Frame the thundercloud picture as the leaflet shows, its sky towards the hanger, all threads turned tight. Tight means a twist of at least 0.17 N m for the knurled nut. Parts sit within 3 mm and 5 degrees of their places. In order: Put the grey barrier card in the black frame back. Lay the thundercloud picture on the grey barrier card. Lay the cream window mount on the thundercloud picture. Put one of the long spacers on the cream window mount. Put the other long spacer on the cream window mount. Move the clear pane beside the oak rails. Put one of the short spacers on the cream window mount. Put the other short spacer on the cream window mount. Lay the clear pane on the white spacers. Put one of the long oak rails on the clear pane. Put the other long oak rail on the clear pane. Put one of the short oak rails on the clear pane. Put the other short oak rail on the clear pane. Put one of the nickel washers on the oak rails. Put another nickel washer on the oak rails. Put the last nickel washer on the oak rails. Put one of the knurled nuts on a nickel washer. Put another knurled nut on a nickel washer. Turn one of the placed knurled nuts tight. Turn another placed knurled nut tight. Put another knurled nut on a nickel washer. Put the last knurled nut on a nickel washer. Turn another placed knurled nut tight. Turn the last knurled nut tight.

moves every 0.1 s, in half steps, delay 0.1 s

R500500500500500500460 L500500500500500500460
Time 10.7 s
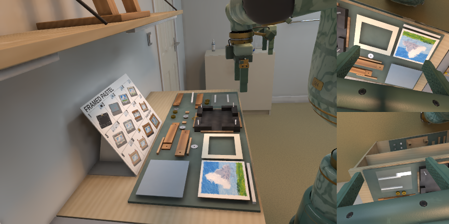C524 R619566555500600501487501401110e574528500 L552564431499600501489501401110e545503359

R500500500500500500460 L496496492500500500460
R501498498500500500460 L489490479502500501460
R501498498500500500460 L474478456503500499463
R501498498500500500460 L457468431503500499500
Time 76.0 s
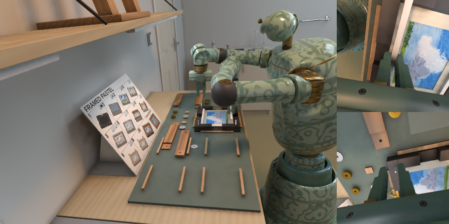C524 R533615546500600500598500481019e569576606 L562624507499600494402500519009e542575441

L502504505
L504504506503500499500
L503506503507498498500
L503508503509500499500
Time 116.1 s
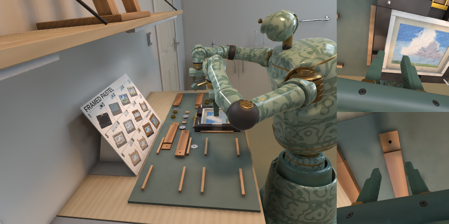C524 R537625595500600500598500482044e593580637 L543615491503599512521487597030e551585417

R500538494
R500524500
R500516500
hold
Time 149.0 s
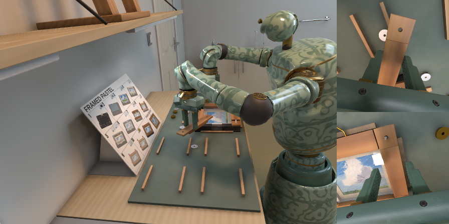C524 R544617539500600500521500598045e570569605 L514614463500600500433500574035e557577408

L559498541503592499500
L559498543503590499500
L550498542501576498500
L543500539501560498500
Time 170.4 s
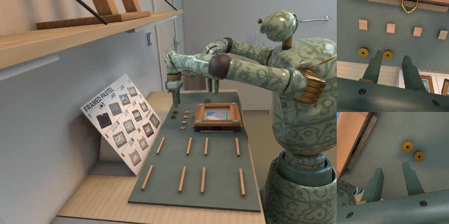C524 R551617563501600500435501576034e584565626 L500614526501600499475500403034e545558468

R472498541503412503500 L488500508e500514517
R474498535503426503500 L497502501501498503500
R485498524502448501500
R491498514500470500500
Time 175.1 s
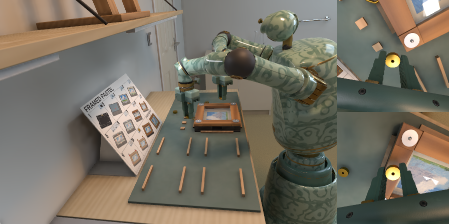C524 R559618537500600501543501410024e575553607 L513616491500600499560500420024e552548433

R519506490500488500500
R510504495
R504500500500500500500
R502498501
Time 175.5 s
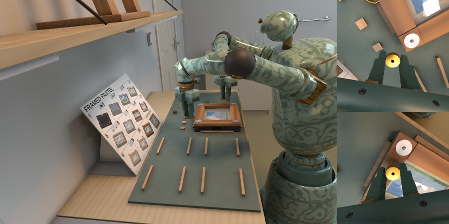C524 R562619535500600501552500414024e574553604 L513616491500600500560500420024e552548433

hold
R503498499 L504498500
R511500498 L511500498
R520500497 L522502498502500501500
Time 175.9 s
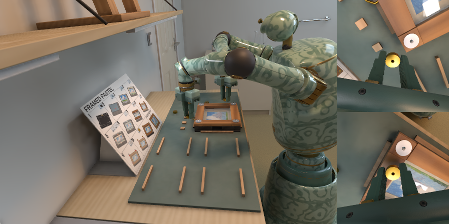C524 R562619535500600500551500414024e574553605 L513616491500600500560500420024e552548433

R534502495 L535502498503500499500
R541502494501500498500 L543502499
R536504494 L539502498503500499500
R527504497499500497500 L530504499
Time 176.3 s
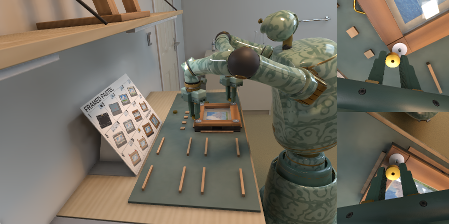C524 R569619534500600501552500414024e574553604 L521617491500600501560501420024e554547429

R513504499 L518506498
R504506500 L506506500
R503508499 L502506501
R503506499 L500506500
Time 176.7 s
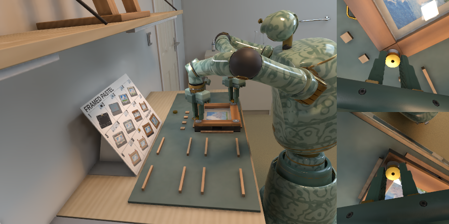C524 R571621533501600500552499414024e574554604 L524619491500600502560501420024e555547427

R500504500 L500506500
R500504500 L500504500
hold
hold
R500502500500548500500 L503500499500544500500
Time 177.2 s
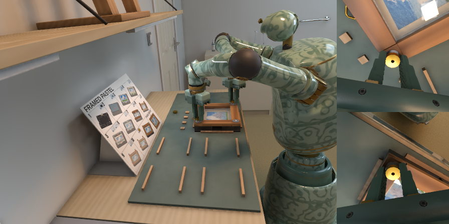C524 R571622533501600500552499414024e573555604 L524620491500600502560501420024e554548427

R501502498500596500500 L503502499500590500500
R501502498499614497500 L503502499500610500500
R501502498499616497500e493526508 L502502501501610498500
R500502500498616499500 L502502501501610498500
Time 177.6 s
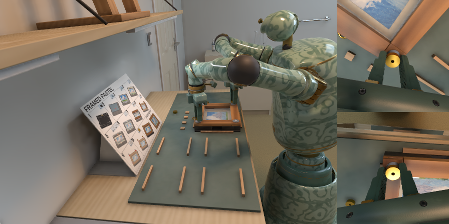C524 R571622533501600500498500400024e573557604 L524620490500600501511501401024e553553425

R498502499498618499500 L502502501501612498500
R498502499498616499500 L502502501503612499500
R498502499498616499500 L502502501503610499500
R498502499499616497500 L501502503503610499500
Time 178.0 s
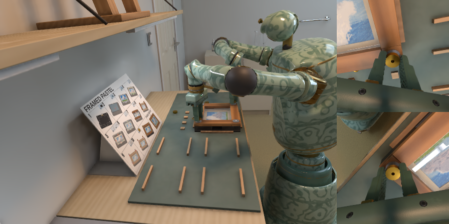C524 R571622533500600499423500436024e571561605 L523620490501600500435500424024e551560424

R498500499499616497500e493530502 L503502503501610498500
R497500501498616499500 L503502503503610499500
R497500501498616499500 L502502505503612499500
R499500502498618499500 L502502505503612499500
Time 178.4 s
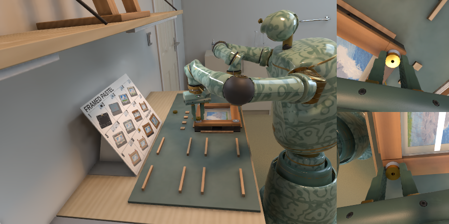C524 R571622533500600499401500517024e570567605 L523620490500600499400500495024e549567424

R499500502499618497500 L504502506503610499500
R499500502499616497500 L504502506503610499500
R499500502499614497500e493534495 L504502506501610496500
R499500502499616497500 L506502507501612496500
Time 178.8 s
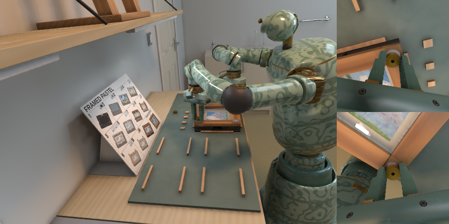C524 R571622533500600500450500586024e569572604 L523620490499600499428500570024e548574424

R499500502498614499500 L506502507503610497500
R499500502498614499500 L506502507503612497500
R499500502498614499500 L506502507503612497500
R499500502496616499500e498540493 L506502507503612497500
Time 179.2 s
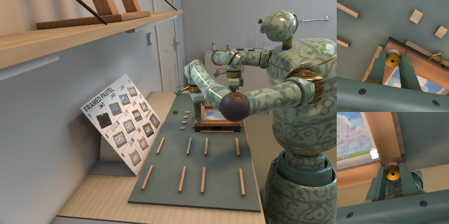C524 R571622533500600501532499595024e568578603 L523620490499600499503501600024e547581425

R499500502496616499500 L506502507503610497500
R500500500498616499500 L506502507503610497500e501518503
R498500499498614499500e498522493 L506502507505610498500e500508500
R498500499496614499500 L508502507503612497500e500506500
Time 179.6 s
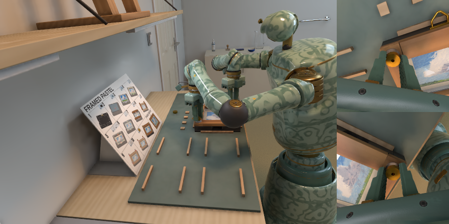C524 R571622533500600501593499536024e568586602 L523620490499600499575501566024e547587426

R498498499496608499500 L508502507503604497500e500504500
R497498501497568501500 L508502507503566497500e500502500
R496498500499524502500
L507502503501504498490
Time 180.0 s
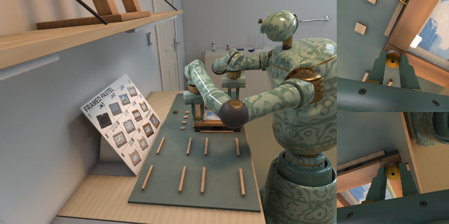C524 R572622533501600500594499466023e568591601 L523620490499600500600501504023e546587426

R497498501501500503490
hold
R497498503
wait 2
R497498503501450503511 L507502503501452498511
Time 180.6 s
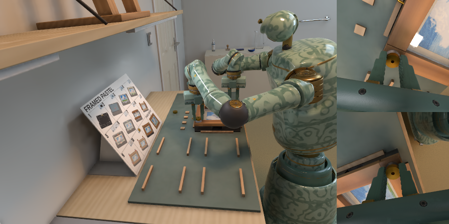C524 R572622533501600500593499464023e568591600 L523620490499600500600501502022e546587426

R497498501501400503500 L507502503501402498500
R497500501502382505500 L502500501498382499500
R497500501502380505500 L500498500498382499500
R497500501502380505500 L501498498500384500500
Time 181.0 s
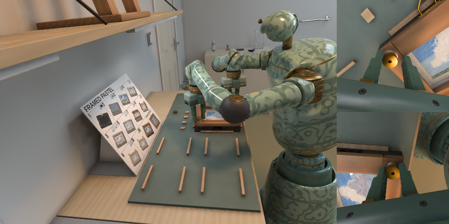C524 R571622533501600499598499520023e568586602 L523620491500600500583500556033e547582425

R499500502502380505500 L501498498499384502500
R503498499501380503500 L501498498499382502500
R503498499501382503500 L500498500499382502500
R502498501501384503500 L500498500500384500500
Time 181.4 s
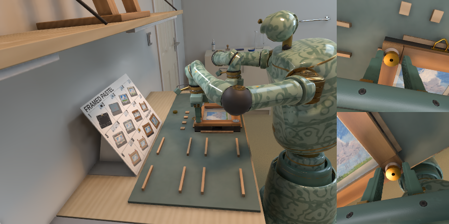C524 R571622533500600500545500589034e568578604 L524620490500600500509500600033e548574424

R502498501501382503500e505472504 L500498500498382499500
R503500499501382503500 L501498498498382499500
R503500499501382503500 L501498498499382502500
R502500501501382503500 L501498498499382502500
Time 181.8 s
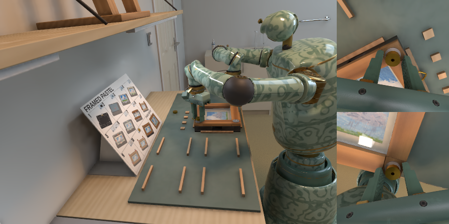C524 R571622533500600500460500592034e569571604 L523620491500600500429500570033e549566424

R500498500501382503500 L500498500499382502500
R500498500502382501500 L500498500500384500500
R500498500502382501500 L500498500500384500500
R503500499501382503500 L501498498498382499500
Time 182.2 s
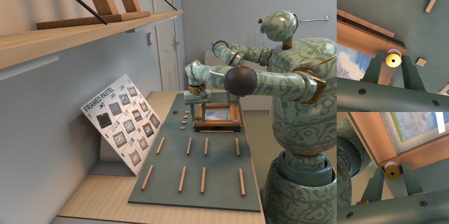C524 R571622533500600500404500527034e571565604 L523620490500600500401500490033e551559424

R503500499499384502500 L503498499498382499500
R502498501500382500500 L502498501499382502500
R500498500502384501500 L500498500499384502500
R500500500501384503500 L500498500500384500500e509472510
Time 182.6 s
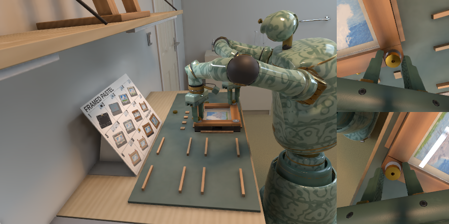C524 R571622533500600500418500442034e572560604 L523620490500600500445500416033e553551427

R502500501501382503500 L501498498500382500500e506482507
R502498501501382503500 L501498498499384502500e503492503
R503498499501382503500 L502498501499382502500e502496501
R503500499502382501500 L502500501500382500500
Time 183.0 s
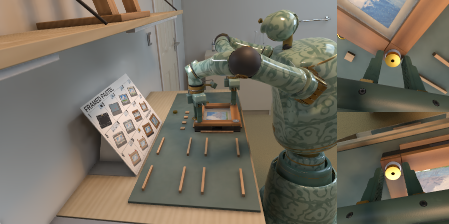C524 R571622533500600500493500400034e573556604 L523620490500600500529500404033e555546428

R502500501502388501500 L500498500500388500500
R500498500500412500500 L500498500499412502500
R500498500500450500482 L500498500499450502482
R500500500500520500500 L503498499500522500500
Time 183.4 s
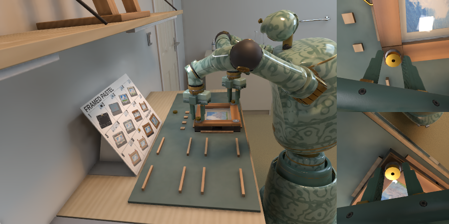C524 R571622533500600500566500425034e574553603 L523620490500600500589500454033e556541431

R502500501500582500500 L503498499501584498500
R502500501500610500500e493520506 L502500501501614498500
R502500501498614499500 L502500501500618500500
R502500501499616497500 L502500501500618500500
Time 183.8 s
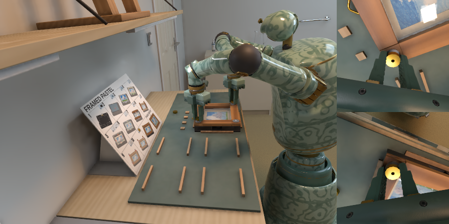C524 R571622533500600500528500404024e573555604 L523620490500600500560500420022e555546429

R502500501499616497500 L504500501501620498490
R501500498498616499500 L504500501501620498500
R501500498498616499500 L504500501501618498500
R501500498496614499500 L504500501501618498500
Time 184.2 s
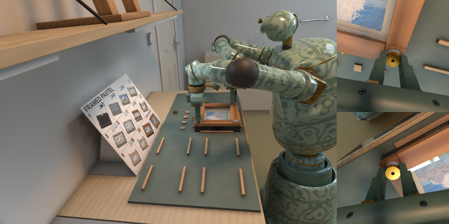C524 R571622533500600501445501417024e572558604 L523620490499600500475500403022e552555425

R500500500496616499500 L504500501501620496500
R500498500498616499500 L503500503501620496500
R500498500498616499500 L503500503501618498500
R500498500498616499500e493530502 L505500504503618499500
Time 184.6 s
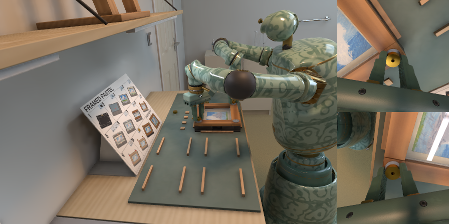C524 R571622533500600500401500488024e571562605 L523620490500600500409499459022e550563424

R500498500498616499500 L505500504503618499500
R500498500499616497500 L505502504501618496500
R500498500498614499500 L505502504501618496500
R500498500498614499500 L505502504501618498500
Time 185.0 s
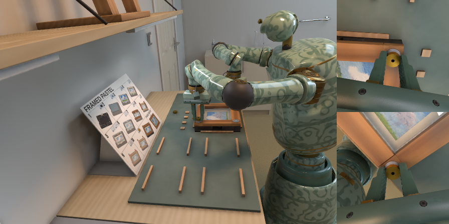C524 R571622533500600500427500569024e570568605 L523620490499600500410499544022e548571423

R498498499498616499500 L505502504503620499500
R498498499496614499500 L505502504501618496500
R498498499496614499500 L507502505501618496500
R498498499498616499500e495538496 L506502507503618497500
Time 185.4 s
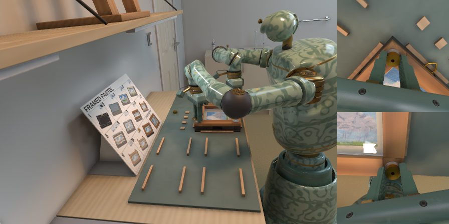C524 R571622533500600500505500600024e569574604 L523620490499600499478500598022e547578424

R500498500498616499500 L506502507503618497500
R500498500498616499500 L506502507503620497500
R500498500496614499500 L506502507503620497500e497528507
R498498499496614499500 L506502507503618497500e499516504
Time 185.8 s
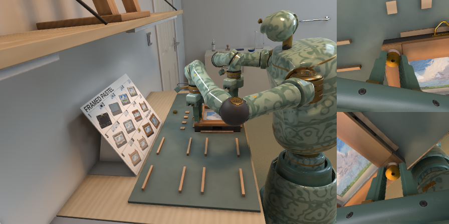C524 R571622533500600501579500561024e568581603 L523620490499600499562501579022e547586426

R498498499498616499500 L506502507503620497500e499508502
R497498497498614499490 L506502507503618497500e500516504
R497498497496608499500 L506502507504612495500e500528511
R496498499497568501500 L506502507504570495500
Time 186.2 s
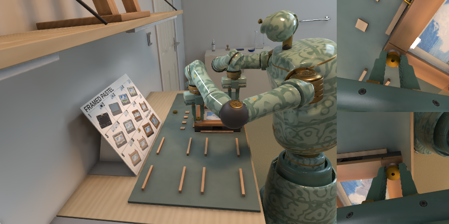C524 R571622533500600501598500480023e568588601 L523620490498600499600502502022e547588426

R496498499497526501500 L508502507501526496500
hold
hold
hold
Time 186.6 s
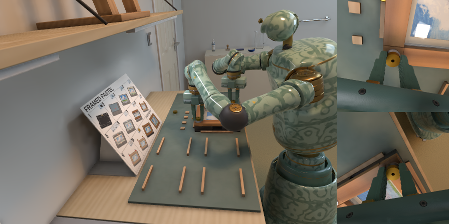C524 R572623533501600500587500450022e568591600 L523620490499600499596501471022e547591427

hold
R496498499499452502511 L506502507501452498511
R496498499499404502500 L507502505501404498500
R499500497501386503500e499472508 L502500501500388500500
R503498499501386503500 L501498498500386500500
